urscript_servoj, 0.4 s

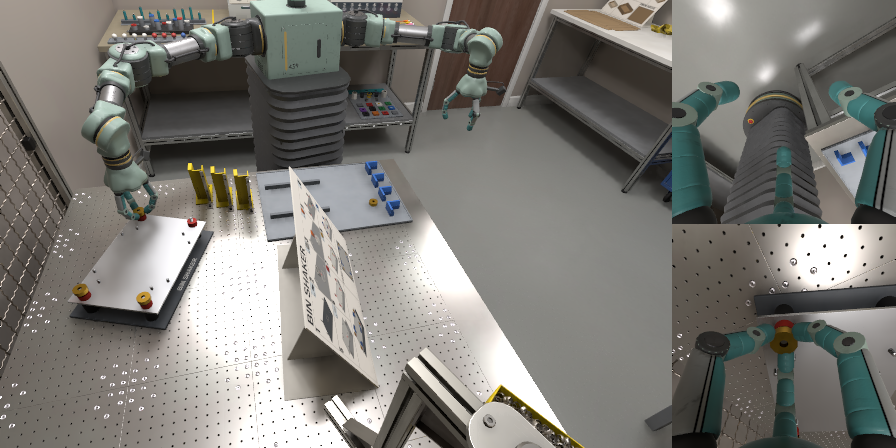R joints 96 67 -106 58 -113 99 116, 479 -619 86, -1 -1 -100, 91 41 -1, 20, tips 0 -18 145, 16 8 146, -15 11 146. L joints 88 63 -74 93 -138 130 -31, 487 423 178, 0 1 -100, 97 -23 0, 94, tips 0 55 146, 47 -27 147, -47 -27 147. Torso joints 325. Base. Camera 1349 -493 767, -64 34 -69, 42 90 6
servoj([1.6780, 1.1686, -1.8560, 1.0171, -1.9728, 1.7284, 2.0225]) # right
rq_move(218) # right
set_thumb([0.000, -0.018, 0.145]) # right
set_index([0.016, 0.008, 0.146]) # right
set_middle([-0.015, 0.011, 0.146]) # right
servoj([1.5330, 1.0996, -1.2951, 1.6157, -2.4127, 2.2775, -0.5451]) # left
rq_move(87) # left
set_thumb([0.000, 0.055, 0.146]) # left
set_index([0.047, -0.027, 0.147]) # left
set_middle([-0.047, -0.027, 0.147]) # left
set_torso([0.325])
set_base([0.000, 0.000, 0.0000])

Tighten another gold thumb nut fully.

servoj([1.6880, 1.1684, -1.8772, 1.0128, -1.9486, 1.7128, 2.4239]) # right
rq_move(245) # right
set_thumb([0.000, 0.004, 0.132]) # right
set_index([-0.016, -0.003, 0.124]) # right
set_middle([0.011, -0.013, 0.125]) # right
servoj([1.5305, 1.1000, -1.2940, 1.6162, -2.4123, 2.2752, -0.5438]) # left
rq_move(88) # left
set_index([0.048, -0.028, 0.147]) # left
set_middle([-0.047, -0.027, 0.146]) # left
set_torso([0.326])
set_base([0.000, 0.000, -0.0002])
